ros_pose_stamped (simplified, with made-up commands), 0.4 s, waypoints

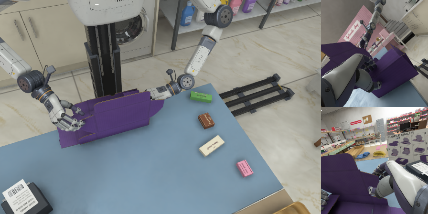R 345 -220 1013, 30 72 -62, 95 -25 17, 33, tips 15 23 124, 21 71 126, 4 71 125, -12 72 122, -27 74 109. L 308 57 898, 9 -59 -80, 10 80 -59, 44, tips 15 -18 125, 22 -76 126, 4 -76 125, -13 -76 122, -28 -79 109. Base. Camera 916 -237 1856, -49 31 -81, 42 90 9
right_pose: {position: {x: 0.3452, y: -0.2202, z: 1.0128}, orientation: {x: -0.692, y: -0.577, z: -0.385, w: 0.201}}
right_gripper: {position: 0.0335}
right_thumb: {thumb_x: 0.0149, thumb_y: 0.0227, thumb_z: 0.1242}
right_index: {index_x: 0.0209, index_y: 0.0710, index_z: 0.1256}
right_middle: {middle_x: 0.0044, middle_y: 0.0714, middle_z: 0.1252}
right_ring: {ring_x: -0.0123, ring_y: 0.0718, ring_z: 0.1216}
right_little: {little_x: -0.0275, little_y: 0.0736, little_z: 0.1094}
left_pose: {position: {x: 0.3083, y: 0.0572, z: 0.8978}, orientation: {x: 0.032, y: 0.948, z: -0.311, w: 0.060}}
left_gripper: {position: 0.0435}
left_thumb: {thumb_x: 0.0148, thumb_y: -0.0177, thumb_z: 0.1245}
left_index: {index_x: 0.0216, index_y: -0.0764, index_z: 0.1256}
left_middle: {middle_x: 0.0040, middle_y: -0.0761, middle_z: 0.1253}
left_ring: {ring_x: -0.0128, ring_y: -0.0759, ring_z: 0.1218}
left_little: {little_x: -0.0276, little_y: -0.0785, little_z: 0.1095}
base: {forward: 0.0000, left: 0.0000, turn_left: 0.000}

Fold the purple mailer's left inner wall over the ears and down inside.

right_pose: {position: {x: 0.3451, y: -0.2208, z: 1.0128}, orientation: {x: -0.692, y: -0.576, z: -0.385, w: 0.201}}
right_gripper: {position: 0.0336}
right_thumb: {thumb_x: 0.0150, thumb_y: 0.0222, thumb_z: 0.1242}
right_index: {index_x: 0.0209, index_y: 0.0709, index_z: 0.1250}
right_middle: {middle_x: 0.0039, middle_y: 0.0718, middle_z: 0.1255}
right_little: {little_x: -0.0270, little_y: 0.0738, little_z: 0.1094}
left_pose: {position: {x: 0.3041, y: 0.0516, z: 0.8835}, orientation: {x: 0.042, y: 0.979, z: -0.190, w: 0.061}}
left_gripper: {position: 0.0309}
left_thumb: {thumb_x: 0.0155, thumb_y: -0.0270, thumb_z: 0.1230}
left_index: {index_x: 0.0209, index_y: -0.0719, index_z: 0.1247}
left_middle: {middle_x: 0.0040, middle_y: -0.0746, middle_z: 0.1253}
left_ring: {ring_x: -0.0128, ring_y: -0.0707, ring_z: 0.1218}
left_little: {little_x: -0.0276, little_y: -0.0720, little_z: 0.1095}
base: {forward: 0.0000, left: 0.0001, turn_left: 0.000}
